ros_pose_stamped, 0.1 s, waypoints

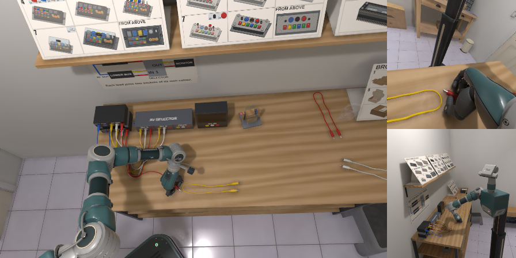R 178 -436 0, -23 -4 -97, -20 98 0, 13, tips 17 27 107, 17 66 108, 6 44 71, -10 40 63, -21 39 56. Base. Camera -161 -434 1276, 38 -18 -91, -61 -79 -10
pose: {position: {x: 0.1780, y: -0.4356, z: -0.0004}, orientation: {x: 0.100, y: -0.988, z: 0.010, w: 0.118}}
gripper: {position: 0.0126}
thumb: {thumb_x: 0.0171, thumb_y: 0.0274, thumb_z: 0.1068}
index: {index_x: 0.0173, index_y: 0.0660, index_z: 0.1078}
middle: {middle_x: 0.0061, middle_y: 0.0440, middle_z: 0.0707}
ring: {ring_x: -0.0102, ring_y: 0.0402, ring_z: 0.0631}
little: {little_x: -0.0213, little_y: 0.0391, little_z: 0.0560}
base: {forward: 0.0000, left: 0.0000, turn_left: 0.000}

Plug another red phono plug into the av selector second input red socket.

pose: {position: {x: 0.1779, y: -0.4357, z: -0.0005}, orientation: {x: 0.106, y: -0.987, z: 0.011, w: 0.117}}
gripper: {position: 0.0125}
thumb: {thumb_x: 0.0170, thumb_y: 0.0277, thumb_z: 0.1067}
index: {index_x: 0.0173, index_y: 0.0661, index_z: 0.1078}
middle: {middle_x: 0.0061, middle_y: 0.0438, middle_z: 0.0745}
ring: {ring_x: -0.0102, ring_y: 0.0403, ring_z: 0.0654}
little: {little_x: -0.0214, little_y: 0.0390, little_z: 0.0584}
base: {forward: 0.0001, left: 0.0000, turn_left: 0.000}
